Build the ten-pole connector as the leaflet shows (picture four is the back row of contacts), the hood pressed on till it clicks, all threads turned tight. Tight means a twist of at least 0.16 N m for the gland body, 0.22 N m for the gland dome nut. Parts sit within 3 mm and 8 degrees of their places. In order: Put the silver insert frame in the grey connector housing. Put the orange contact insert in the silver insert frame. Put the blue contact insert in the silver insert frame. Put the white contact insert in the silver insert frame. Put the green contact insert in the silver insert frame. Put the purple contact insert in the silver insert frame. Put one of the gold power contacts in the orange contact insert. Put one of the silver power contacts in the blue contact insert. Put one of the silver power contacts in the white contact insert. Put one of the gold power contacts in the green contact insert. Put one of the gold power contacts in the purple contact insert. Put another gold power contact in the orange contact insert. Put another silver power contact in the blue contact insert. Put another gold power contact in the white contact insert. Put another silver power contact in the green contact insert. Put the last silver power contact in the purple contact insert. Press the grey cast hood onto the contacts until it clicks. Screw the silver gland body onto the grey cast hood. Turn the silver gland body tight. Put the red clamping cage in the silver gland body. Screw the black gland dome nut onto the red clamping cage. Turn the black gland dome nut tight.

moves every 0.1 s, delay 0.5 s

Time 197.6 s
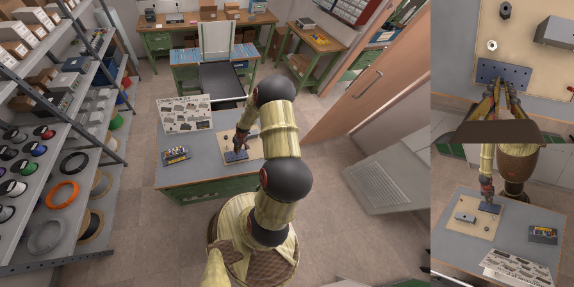C558 R535730379501600500589499545010e538568330

R432492503
R432492504
R432492503
R432492504
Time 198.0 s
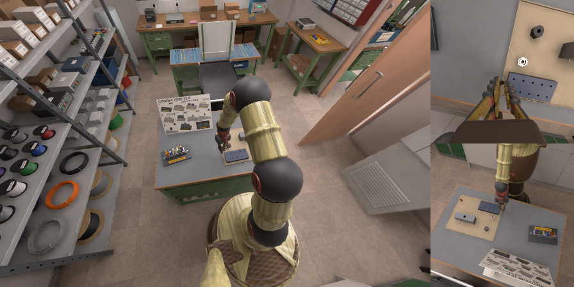C558 R510727381501600500589499545010e526568329

R432492503
R435493503
R440493503
R449495503
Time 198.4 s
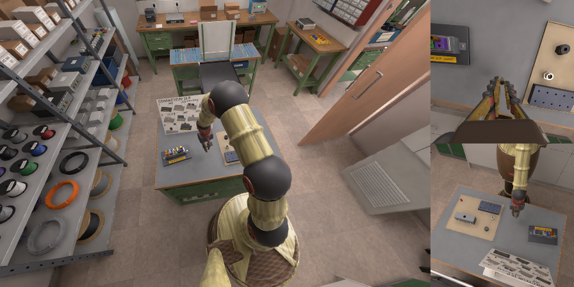C558 R483725382501600500589499545010e511570327

R460498502
R472502501
R482506500
R491505500
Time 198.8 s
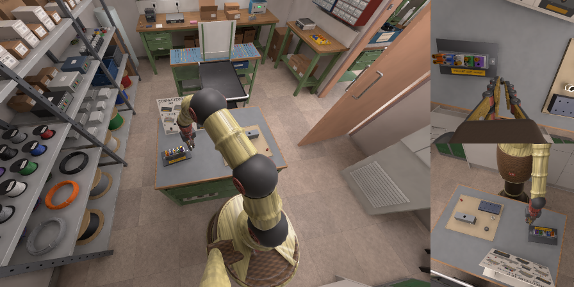C558 R452722384501600500589499545010e494576325

R497502500
hold
hold
hold
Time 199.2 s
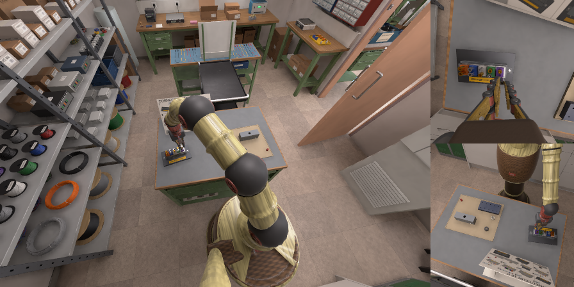C558 R439723385500600500589500545010e488581325

hold
hold
hold
R502498499
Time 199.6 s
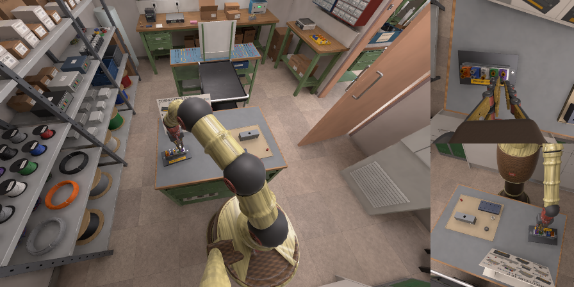C558 R438724385500600500589500545010e487582326

R503498499
hold
hold
hold
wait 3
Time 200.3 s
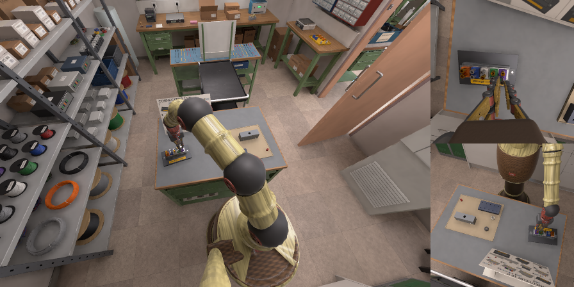C558 R438724385500600500589500545010e487582326

R502500499
R502501499
R502503499
R501502500
R501503499
R501502499
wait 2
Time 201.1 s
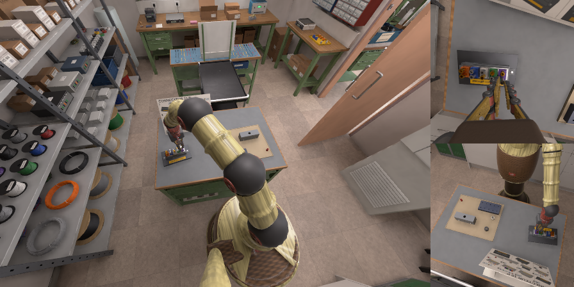C558 R439725385500600500589500545010e487583326

R502498499
hold
R502499499
R501502499
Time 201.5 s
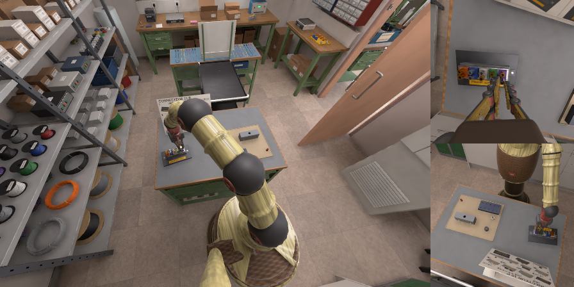C558 R439727385500600500589500545010e486584326

R501506499
R501508499
R501507499500500500510
R501503499500500500505
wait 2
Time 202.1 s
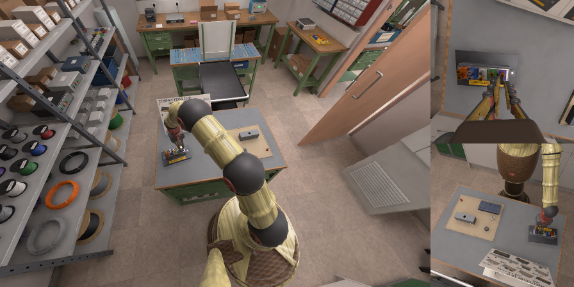C558 R439728385500600500589500545010e486584327

hold
hold
R502497499
R502497499
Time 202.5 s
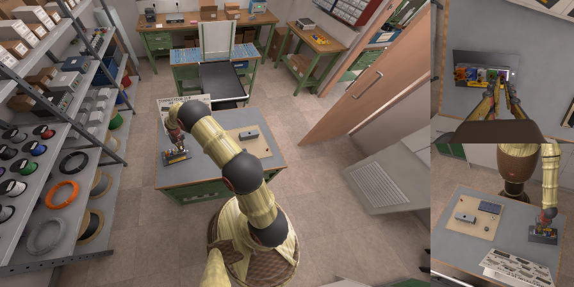C558 R438731385500600500589500545010e485587328

hold
hold
hold
R501493499
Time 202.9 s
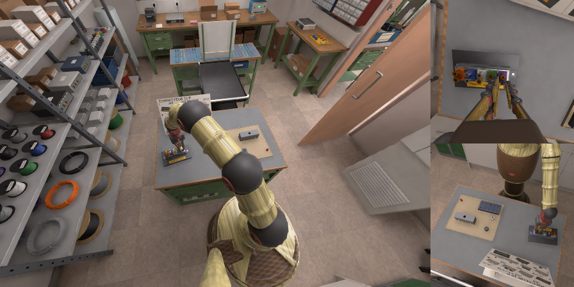C558 R439731385500600500589500545016e486587327

R503489499501499500500
R509487502501496500500
R519490504500493500540
R536494510499489500540
R550497515500485500540
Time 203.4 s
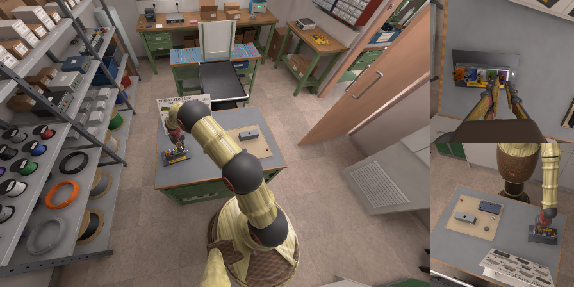C558 R439731385500600500589500545016e485587328

R561499518500483500540
R566498519500482500540
R568498519500482500540
R568498519500483500538
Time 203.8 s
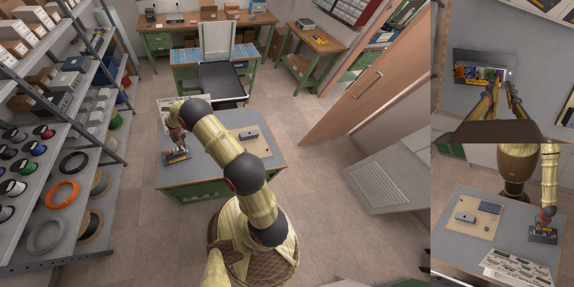C558 R444727387500600500586500551016e490583328

R567499519500483499500
R567498520500483499500
R568498520500482499500
R568498520500482500500
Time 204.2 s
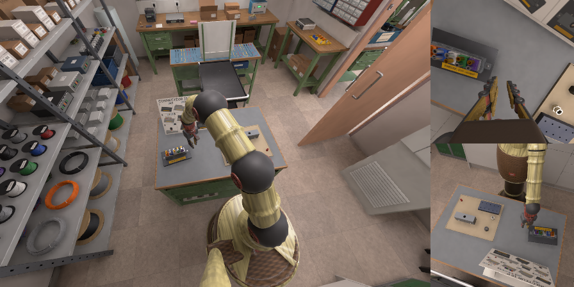C558 R464727393500600500573500568027e500580331

R568499520501483500500
R568499520501483499500
R568499520501483499500
R567498520500483499500
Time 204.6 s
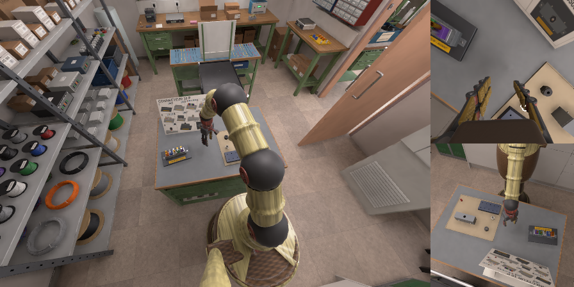C558 R491727401500600500555500584062e515578337

R568498521500483499500
R567499520500482499500
R564499519501482500500
R559499517501483500500
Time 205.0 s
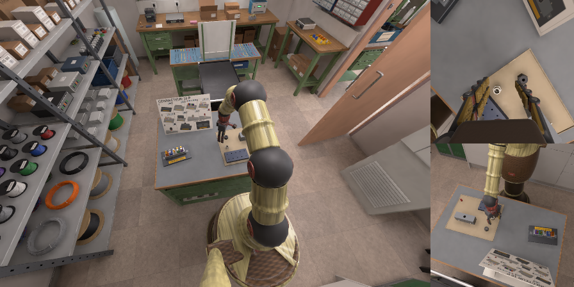C558 R519728409499600500532500595065e530579341

R550500515501484499500
R540503511501486499500
R528506508501489499500
R518507506501493499500
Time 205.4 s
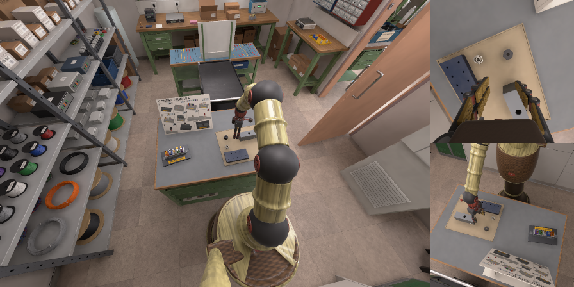C558 R546728417500600499508501600065e545582344

R508507502500496499500
R502503500
hold
hold
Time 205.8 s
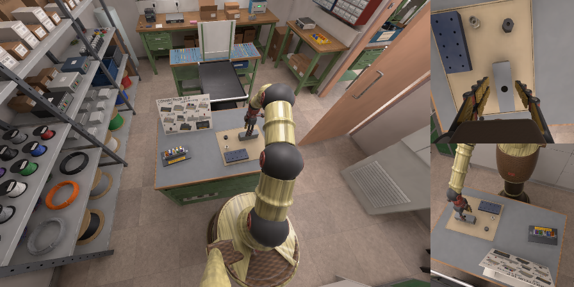C558 R567729423499600500485500599065e556587347

hold
hold
hold
hold
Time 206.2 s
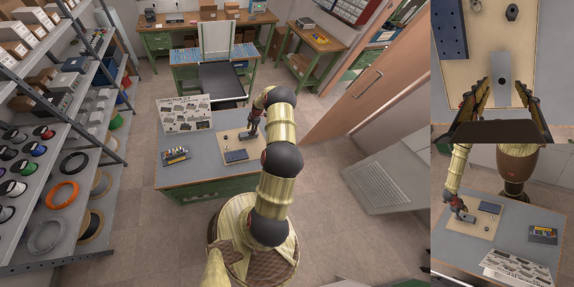C558 R572732425500600500478500597065e559591348

hold
R497498498
hold
hold
hold
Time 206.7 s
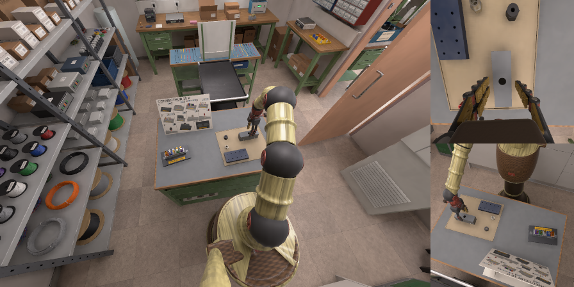C558 R572732425500600500478500598065e559591348

hold
hold
hold
R499504499
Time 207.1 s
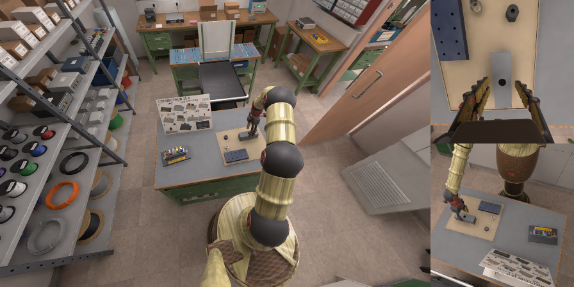C558 R571732425500600500478500598065e559591348

R499509498
R498513498
R499512499501500500475
R499512499
R500511499
R499505499
hold
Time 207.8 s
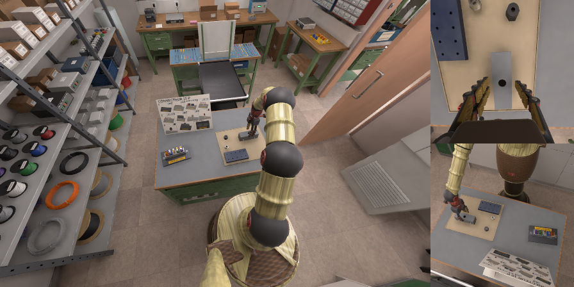C558 R571735425500600500478500598065e559593350

R499498498
R500498498500500500479
hold
hold
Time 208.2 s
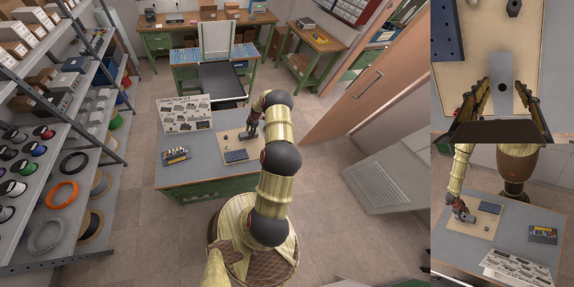C558 R571740425500600500478500598064e559597351

hold
hold
hold
R499494499
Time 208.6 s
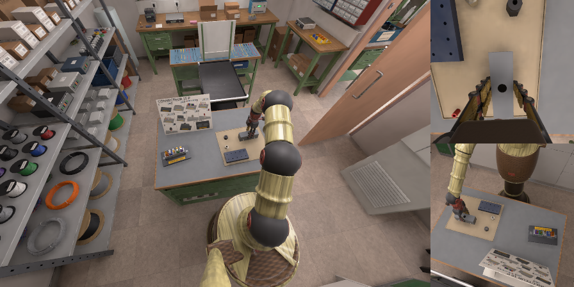C558 R571740425500600500478500598050e559596351

R497489499
R491485497
R482484494
R466485489500499499500
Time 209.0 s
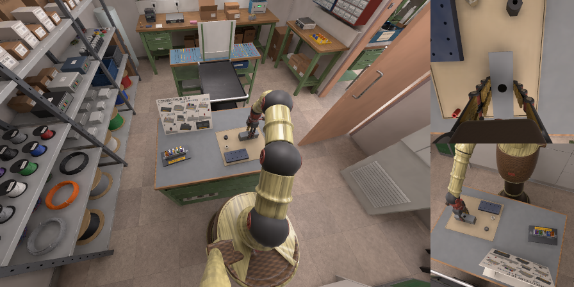C558 R572740425500600500478500598049e559596351

R451486485
R439486481499498500500
R435485480
R435485480500498501500
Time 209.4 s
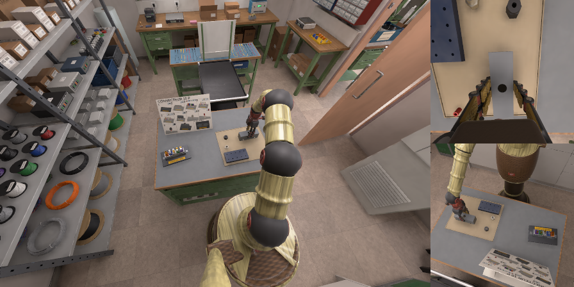C558 R569737424500600500478500598049e557593349

R435485480
R434486479499498501500
R434485480
R434486480499498500500
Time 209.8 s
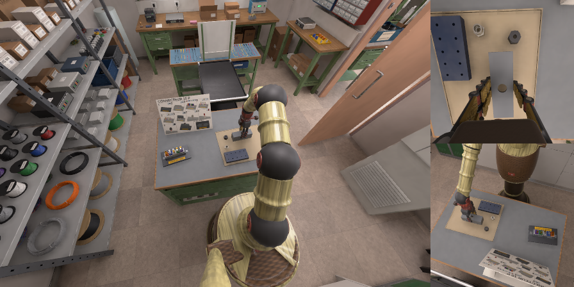C558 R552733419501600500476500597049e548587347

R434485480
R435485480500498501500
R435485480
R435485480500498501500
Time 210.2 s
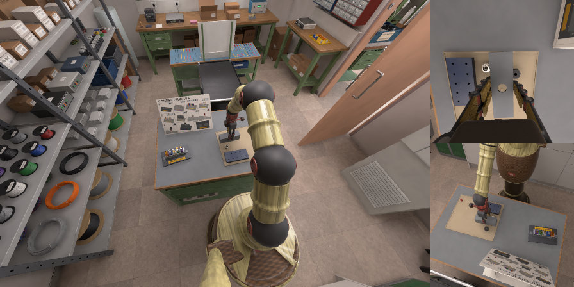C558 R526728412501600500474500597049e533580342

R435485480
R436486481
R436486481500499501500
R435485481500498501500
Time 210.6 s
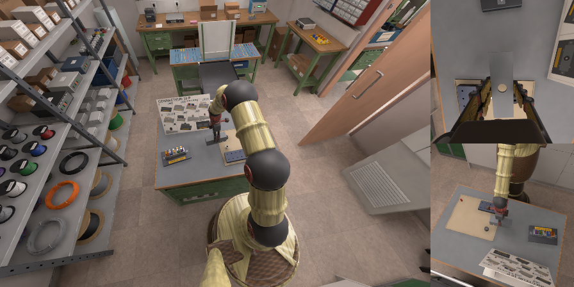C558 R499723404501600500472500596049e519576336

R435485481500498501500
R437485481500498501500
R441487481
R448488484500498501500
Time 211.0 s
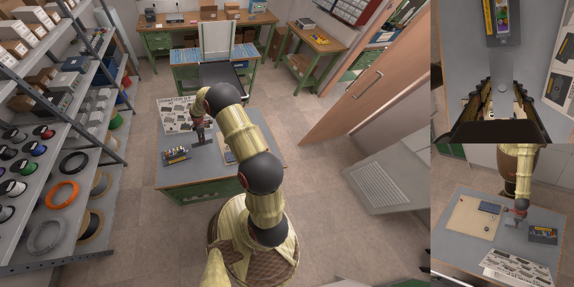C558 R472718397501600500470500596049e506574330

R457491487
R469504490
R479515493500499501500
R490525496
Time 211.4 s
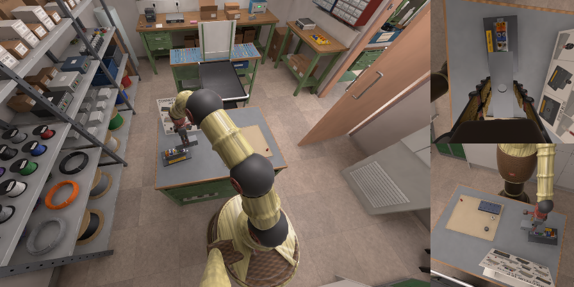C558 R446713390501600500468500595049e493575324

R496527498
R501525499
R502518499
R502510499
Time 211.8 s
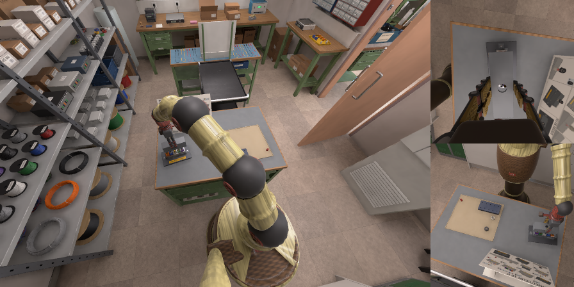C558 R427711385501600500466500594049e484579321

R502503499
R501499499
hold
hold
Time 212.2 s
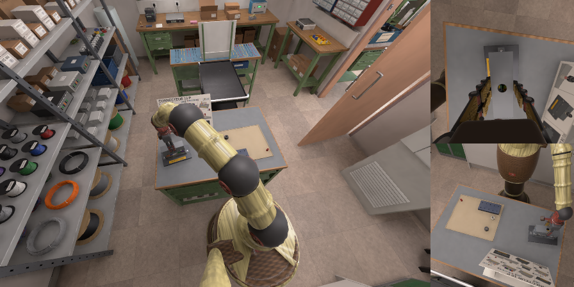C558 R424723383501600500466500594049e480587323

hold
hold
R504497500
hold
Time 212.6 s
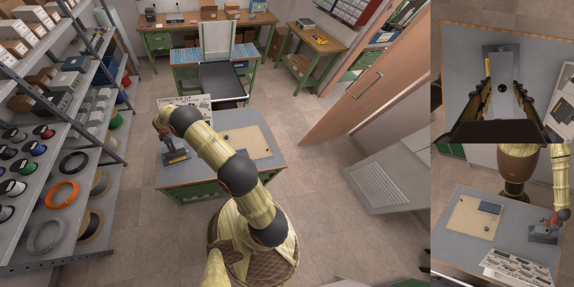C558 R424726384500600500466500594049e479589324

hold
hold
hold
hold
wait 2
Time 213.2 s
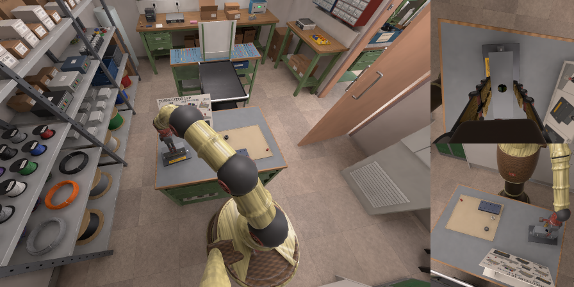C558 R424726384500600500466500594049e480589324

R502499499
R501500498500501500500
R501501498
R501501499
R502501499
R502501499
R501501499
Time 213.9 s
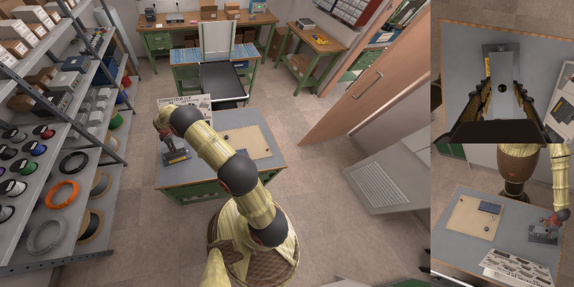C558 R424726384500600500466500594049e480589324

R501501499
R501501499
R501500499
R502499499
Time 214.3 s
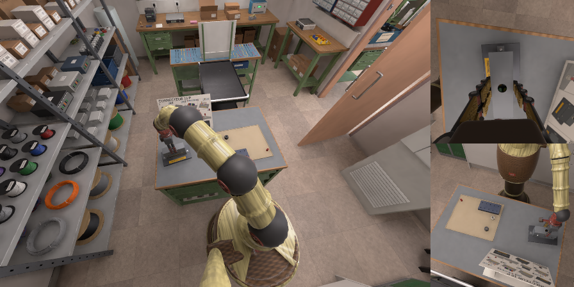C558 R424728384501600500466500594049e479590325

hold
hold
R502501500
R502504499
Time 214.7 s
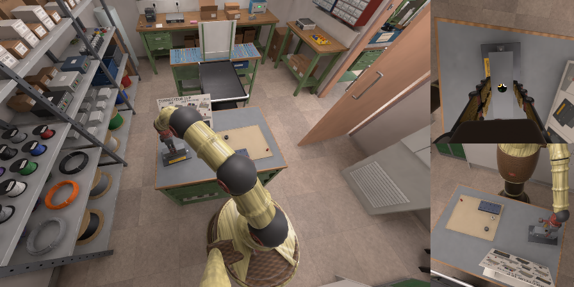C558 R424730384500600500466500594049e479591325

R502507499
R501510499
R501513500
R502515499
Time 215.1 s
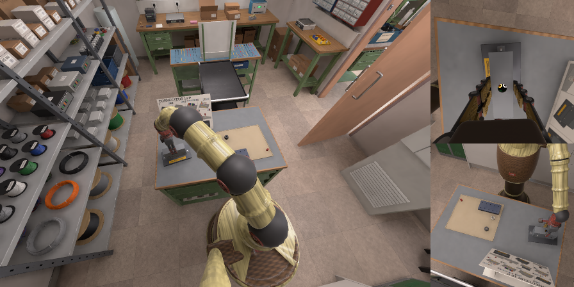C558 R424730384500600500466500594049e479591325

hold
R502513500
R502509500
R502505500
